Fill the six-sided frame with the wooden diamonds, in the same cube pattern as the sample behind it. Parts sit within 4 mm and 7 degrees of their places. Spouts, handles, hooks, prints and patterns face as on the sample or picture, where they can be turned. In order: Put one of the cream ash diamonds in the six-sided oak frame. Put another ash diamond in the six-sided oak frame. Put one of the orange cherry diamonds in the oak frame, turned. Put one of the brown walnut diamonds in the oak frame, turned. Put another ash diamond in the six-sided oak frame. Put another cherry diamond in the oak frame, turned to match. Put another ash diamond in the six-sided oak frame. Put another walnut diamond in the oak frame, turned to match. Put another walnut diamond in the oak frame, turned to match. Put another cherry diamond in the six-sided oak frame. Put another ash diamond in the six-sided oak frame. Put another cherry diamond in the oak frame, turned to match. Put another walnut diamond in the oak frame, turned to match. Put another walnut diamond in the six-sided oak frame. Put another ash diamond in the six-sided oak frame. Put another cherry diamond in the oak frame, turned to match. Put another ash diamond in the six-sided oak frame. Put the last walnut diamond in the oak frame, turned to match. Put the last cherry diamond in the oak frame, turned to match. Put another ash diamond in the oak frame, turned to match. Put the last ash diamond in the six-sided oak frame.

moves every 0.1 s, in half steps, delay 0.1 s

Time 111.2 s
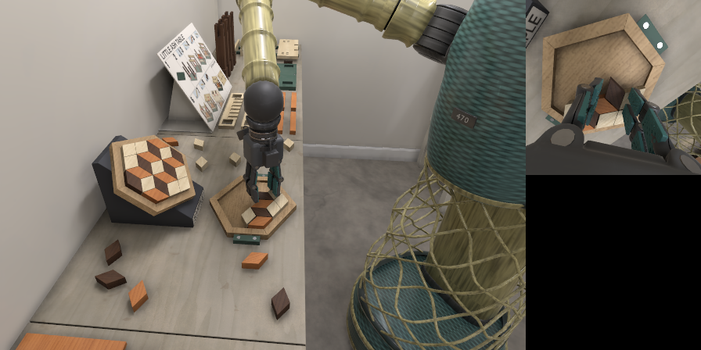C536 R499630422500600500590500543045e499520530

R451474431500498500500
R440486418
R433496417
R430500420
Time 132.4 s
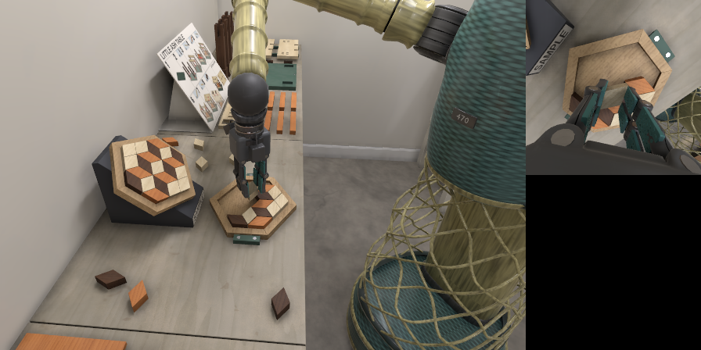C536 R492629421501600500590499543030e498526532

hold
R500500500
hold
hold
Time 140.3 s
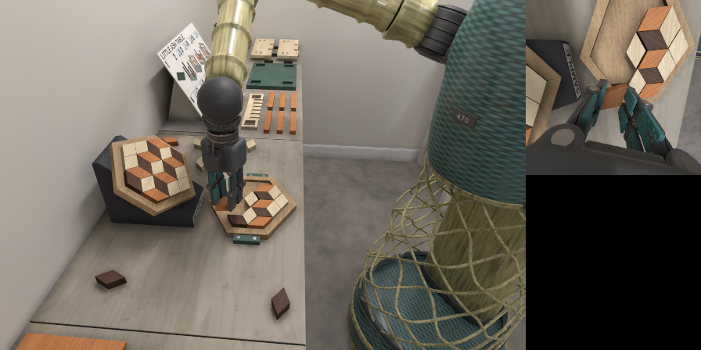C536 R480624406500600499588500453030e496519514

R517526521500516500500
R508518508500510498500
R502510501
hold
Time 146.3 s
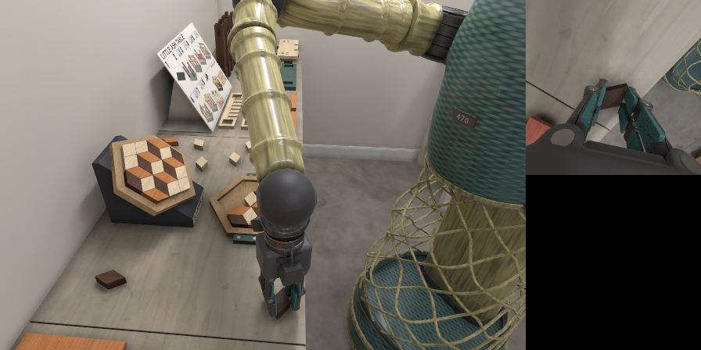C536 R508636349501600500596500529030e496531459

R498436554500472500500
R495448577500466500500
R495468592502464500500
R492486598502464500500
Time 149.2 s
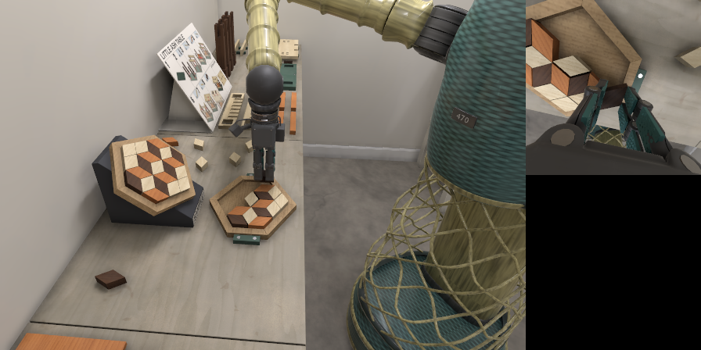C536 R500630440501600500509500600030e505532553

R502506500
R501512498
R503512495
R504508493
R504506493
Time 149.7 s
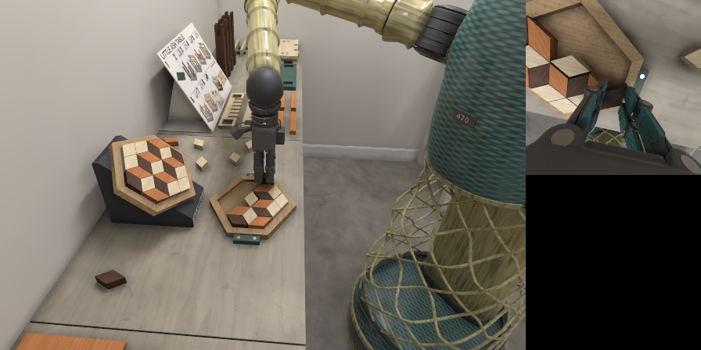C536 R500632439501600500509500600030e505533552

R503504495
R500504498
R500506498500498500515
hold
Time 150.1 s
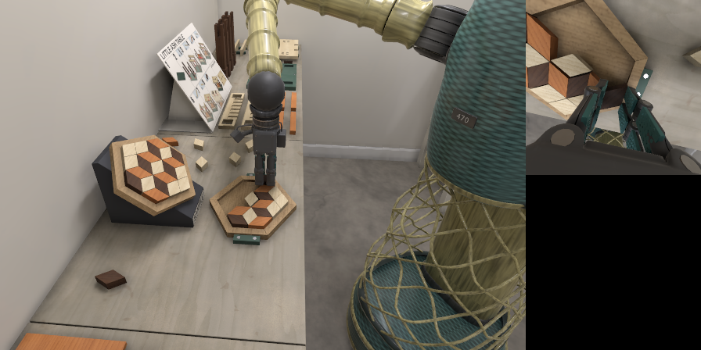C536 R501633438501600500508500600030e504533551

hold
R502500500
hold
hold
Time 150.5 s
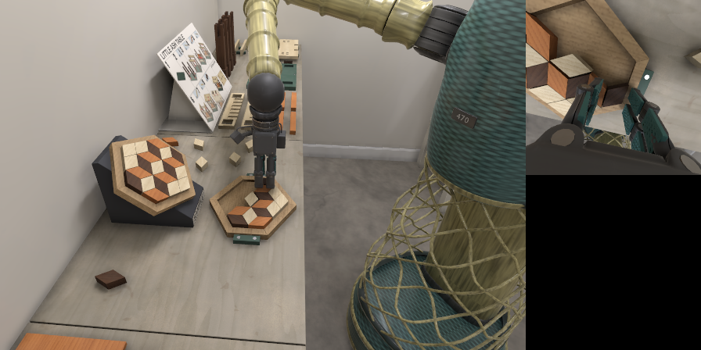C536 R501633438501600500508500600045e504533550

hold
R495486503
R484472510
R459466526500498500500
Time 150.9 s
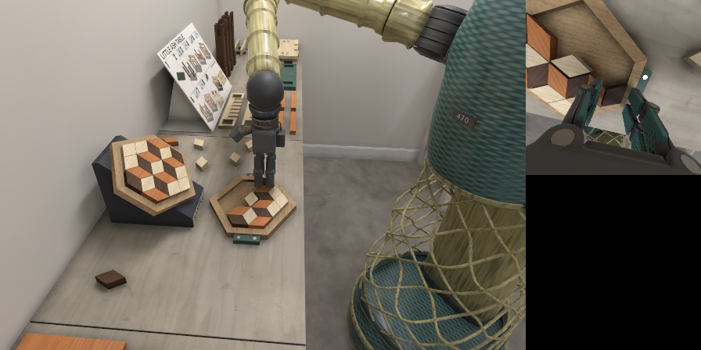C536 R500632439501600500508500600045e504533551

R434470542500494500500
R417482550500492500500e522512542
R413494549500494500500
R412500547500494500500
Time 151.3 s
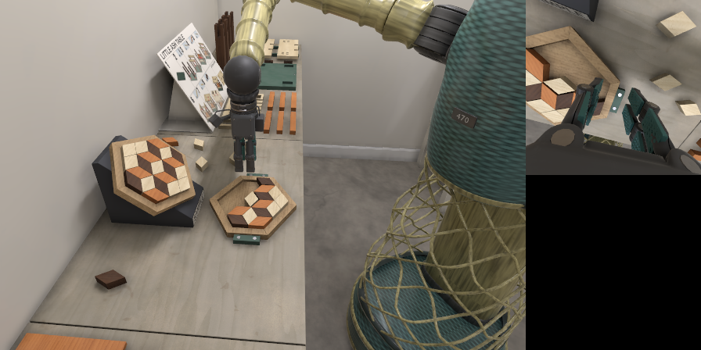C536 R485627447501600500503500600045e508533559

R410500544500494502500
R409500542500492502500
R408500538500492502500
R406500530500494502500
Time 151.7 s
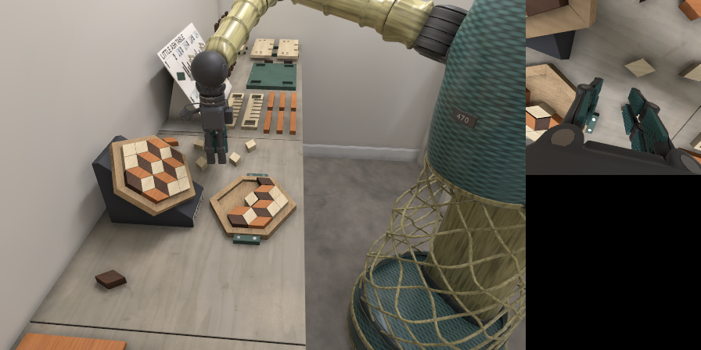C536 R465627457501600500498500600045e510535563

R403498525502494501500
R401498517502494501500
R401500509500494502500
R401500498500494502500e473512457
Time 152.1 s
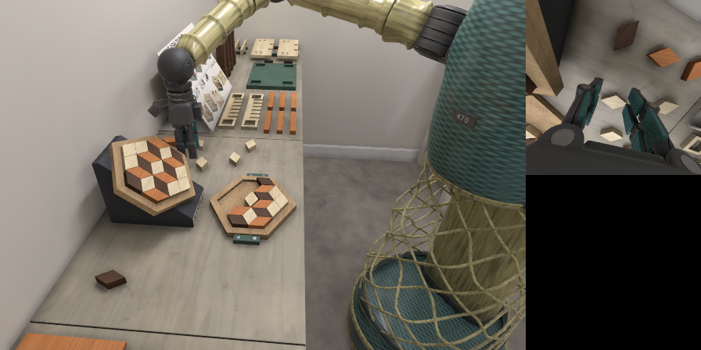C536 R441627462501600500493500600045e506536557

R407502489500494502500
R426510482500494502500
R446512480
R470514484501498504500
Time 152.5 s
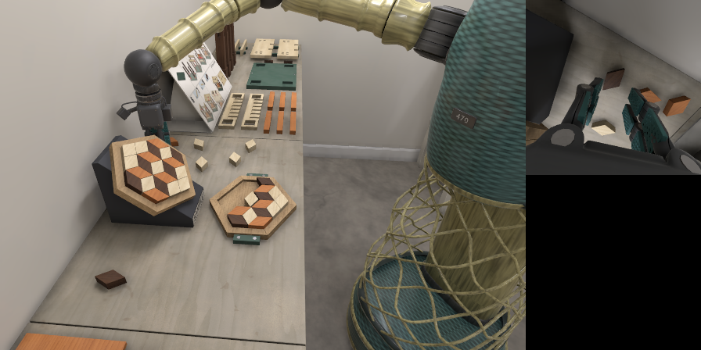C536 R426628459502600500489500599045e502538548

R486512491500498502500
R497508497
hold
R502500500500500502500
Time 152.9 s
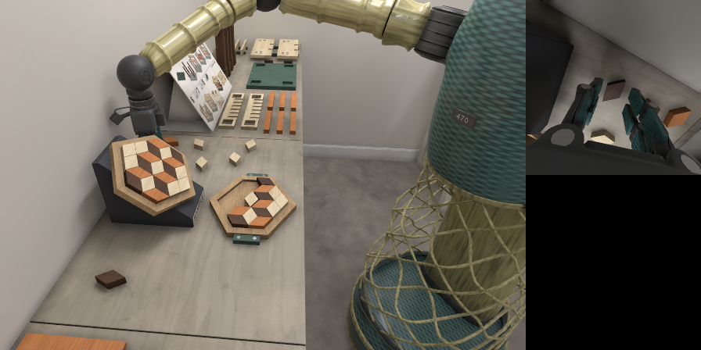C536 R423630458501600500488500599045e500539544

R501498498
R501500498
R501508498
R502520500
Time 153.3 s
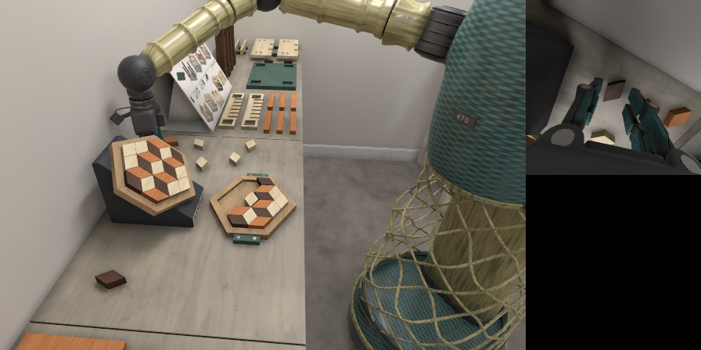C536 R423631458500600500488500599045e499539544

R500528500
R500530500
R502522500
R502510500
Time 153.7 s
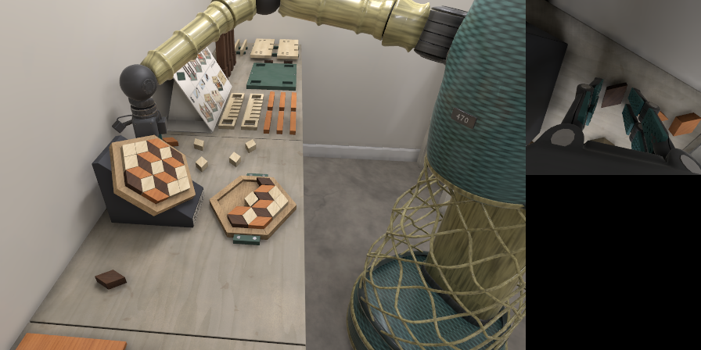C536 R423637458501600500488500599045e499541543

R501502498
hold
R500498498500500500484
R500498500
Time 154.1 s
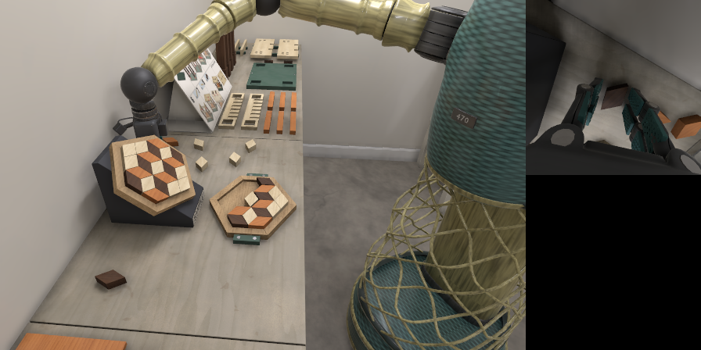C536 R423637458501600500488500599045e499542543

hold
hold
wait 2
R502488500500500500490
R507472503500500500490
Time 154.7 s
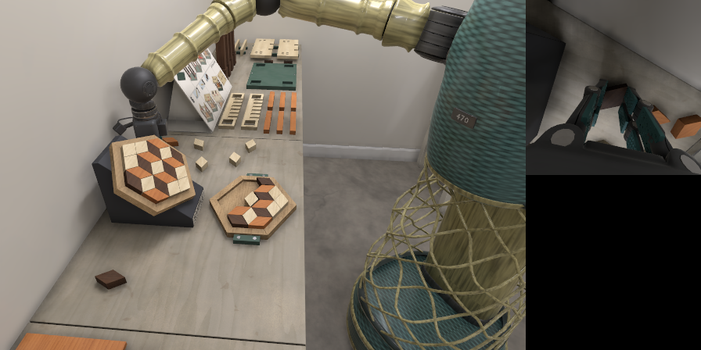C536 R423637458501600500488500599030e499542543

R525450509500502500490
R547438518500504500500
R574446520500506500500
R594466515500506500500
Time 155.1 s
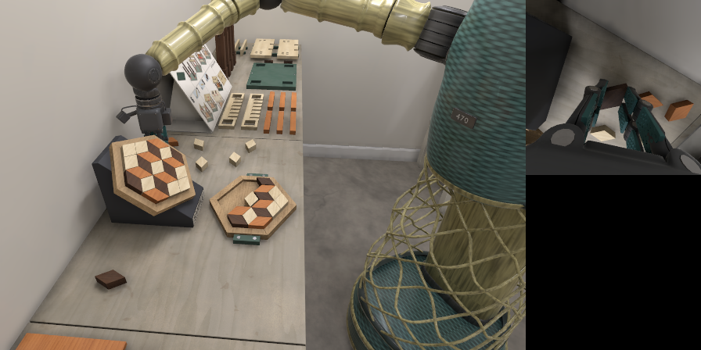C536 R430627461500600500490500600030e504536553

R605486500501506498500
R607496483501508498500
R604500463501508498500
R601500448500506498500
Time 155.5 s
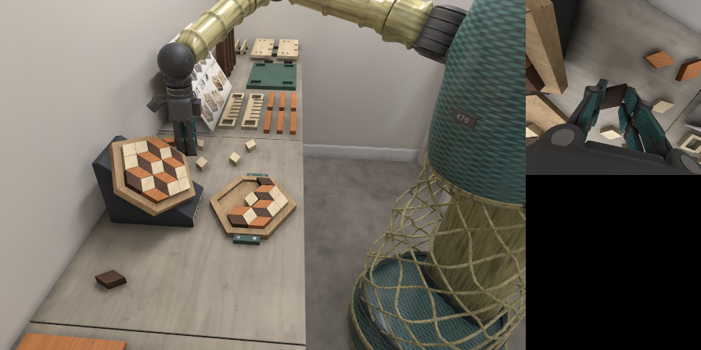C536 R452624460499600500496500600030e509534561

R591500433500506498500e489494480
R585500423500508498500e482492467
R577500414500508498500e474488449
R567500408500506498500
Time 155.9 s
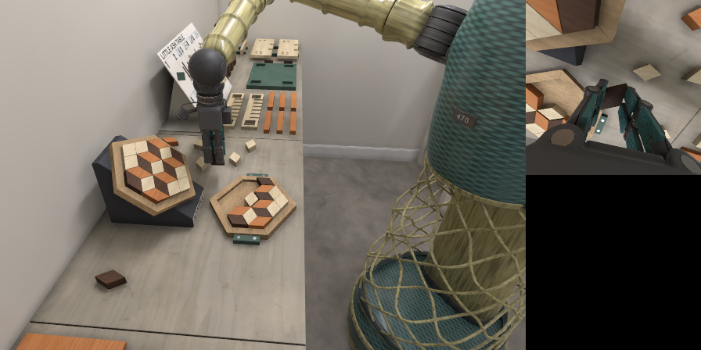C536 R469624448500600500500500600030e507532557

R555502401500506498500
R543504402500506498500
R529512413500506500500
R517522432498506500500
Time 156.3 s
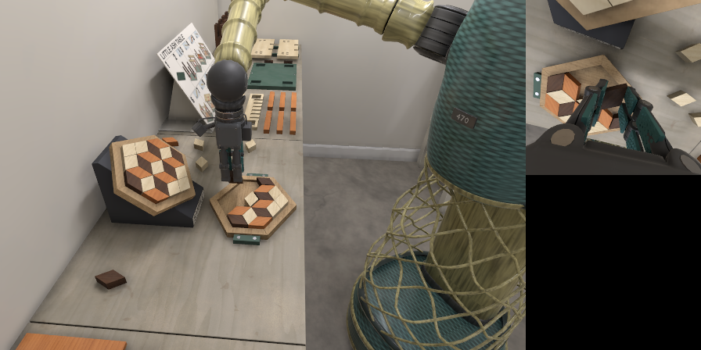C536 R481624428500600501505499600030e500528540

R506526457
R502522481
hold
R500502500
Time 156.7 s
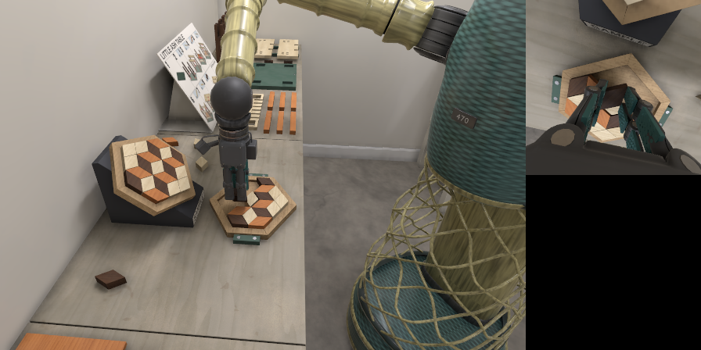C536 R484629418501600500508500600030e497529530

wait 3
R502500500
hold
R502500500
hold
hold
R502508500
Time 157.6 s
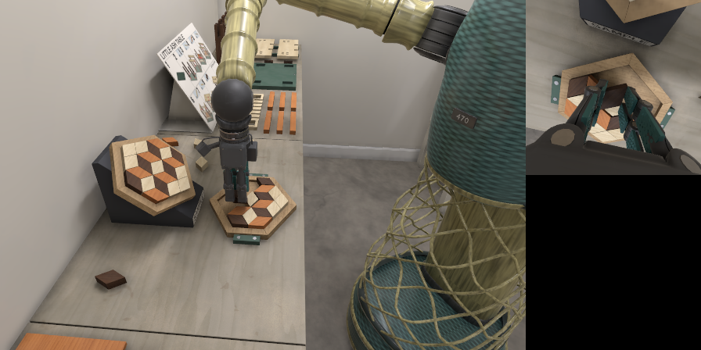C536 R484630418500600500508500600030e497529530

R506514499
R509518496
R511514493
R509510494
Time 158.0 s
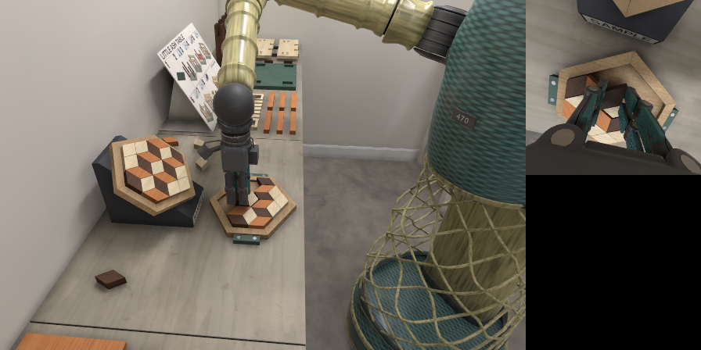C536 R485632418500600500508500600030e496530529

R505504495500500500515e497508497
R503502497
hold
hold
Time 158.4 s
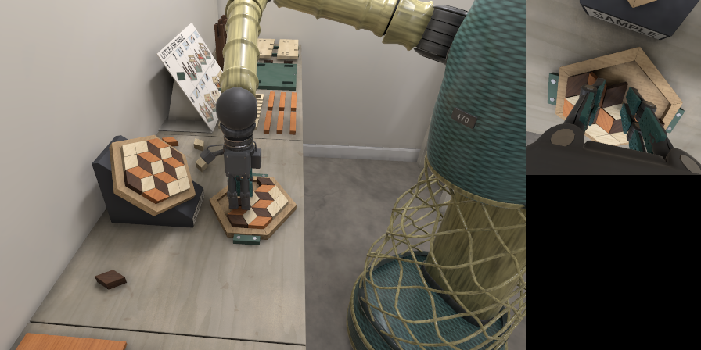C536 R486634417500600500508500600044e495532528

hold
hold
R499486506500504500500
R498472517500510500500
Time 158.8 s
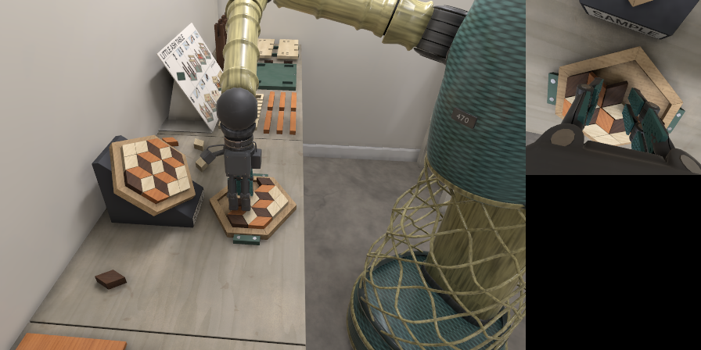C536 R486633417501600500509500600045e496531529

R495466540500520500500
R493470565500530500500
R490482580500534500500
R489494585500534500500
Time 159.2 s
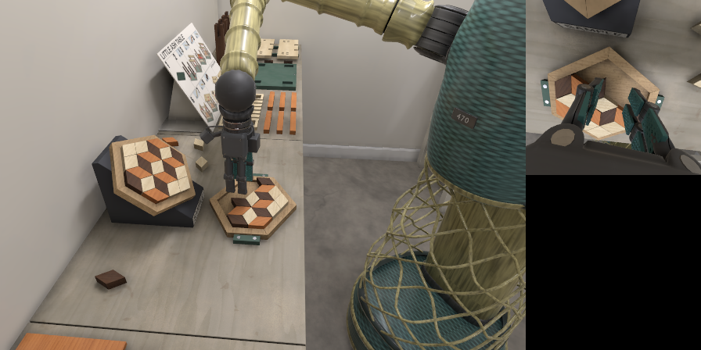C536 R485627427500600500525500597045e499529538

R489500587502534500500e536514582
R489500587502534500500
R488498587502534500500
R489498587500534500500
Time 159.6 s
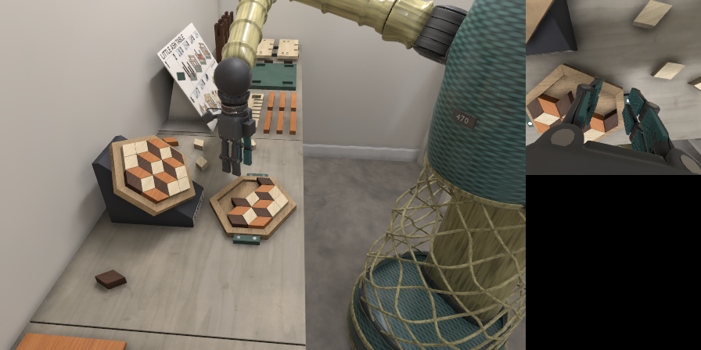C536 R482627446500600500549500587045e507531555

R491500584500534500500
R489502583502534500500
R490508572502528500500
R493512557502522500500
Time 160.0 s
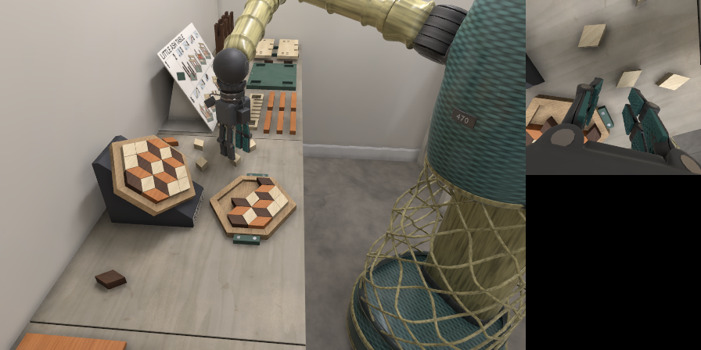C536 R479627466500600499571500570045e519536575

R498514535502516500500
R500512516500510500500
R499508504
hold
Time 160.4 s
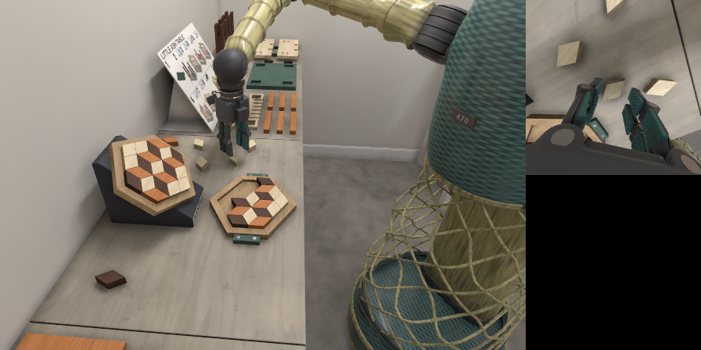C536 R478630472501600499577500564045e521538578

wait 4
R500498498
hold
hold
hold
R502510500
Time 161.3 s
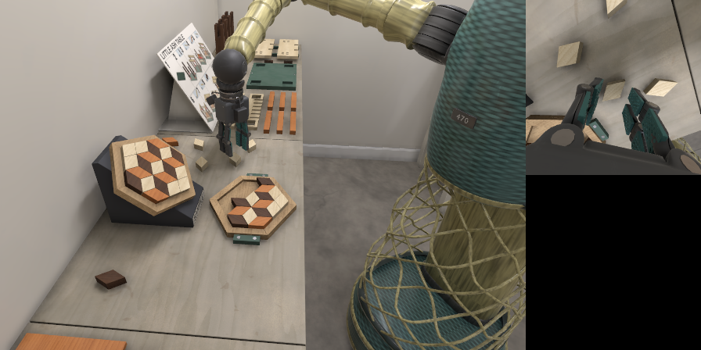C536 R478630471501600500577500564045e521538578

R502520500
R500526500
R500526500
R502522500e495512497
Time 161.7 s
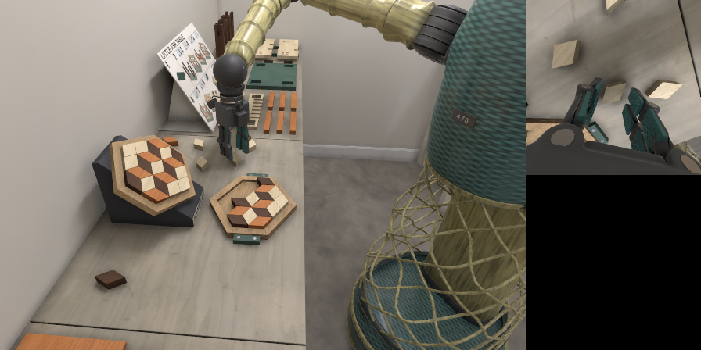C536 R478634471501600500577500564045e521538578

R502512500e498510499
R500504500e500504500
hold
hold
